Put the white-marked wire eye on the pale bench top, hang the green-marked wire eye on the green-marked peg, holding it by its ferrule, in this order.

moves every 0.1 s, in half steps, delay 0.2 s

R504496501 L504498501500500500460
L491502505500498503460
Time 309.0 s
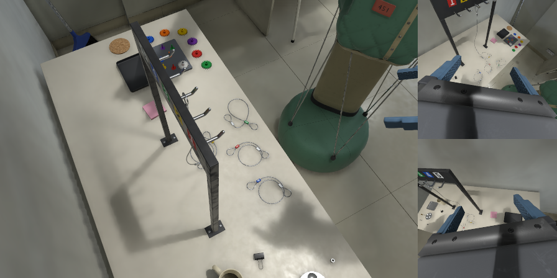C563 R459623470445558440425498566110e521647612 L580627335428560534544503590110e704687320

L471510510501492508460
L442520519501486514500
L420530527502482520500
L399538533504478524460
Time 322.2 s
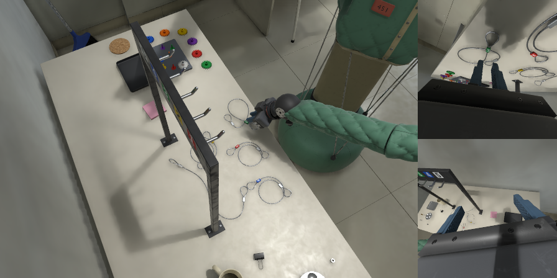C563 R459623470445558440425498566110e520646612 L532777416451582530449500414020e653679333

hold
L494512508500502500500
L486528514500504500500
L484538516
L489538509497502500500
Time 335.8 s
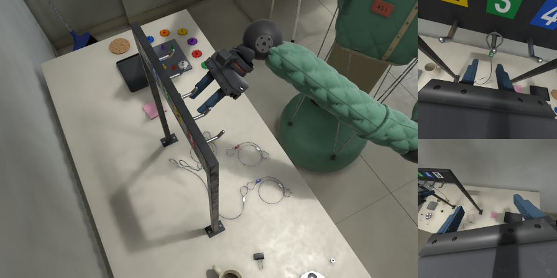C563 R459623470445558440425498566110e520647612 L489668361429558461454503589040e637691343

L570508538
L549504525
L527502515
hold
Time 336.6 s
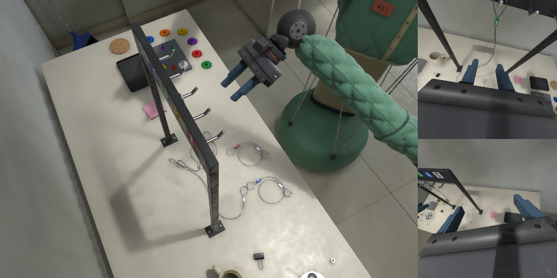C563 R459623470445558440425498566110e520647612 L506670370429559461454503589040e644696339

hold
hold
hold
hold
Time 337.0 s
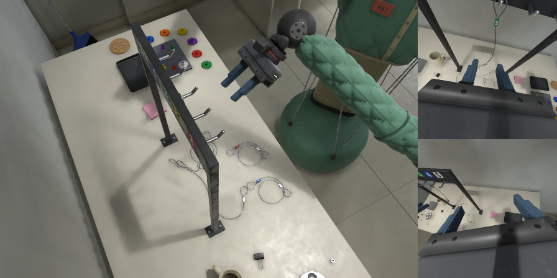C563 R459623470445558440425498566110e520647612 L506670370429559461454503589040e645696339

hold
hold
hold
hold
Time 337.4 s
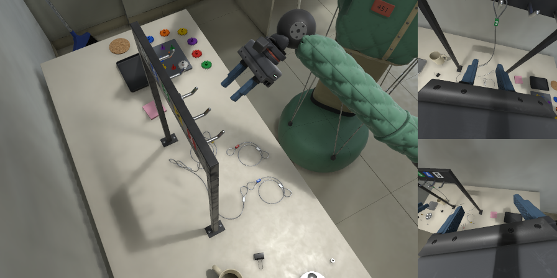C563 R459623470445558440425498566110e520647612 L506670370429559461454503589040e644696339

hold
hold
hold
hold
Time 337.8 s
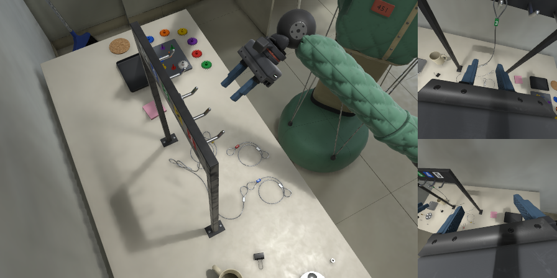C563 R459623470445558440425498566110e520647612 L506670370429559461454503589040e644696339

done
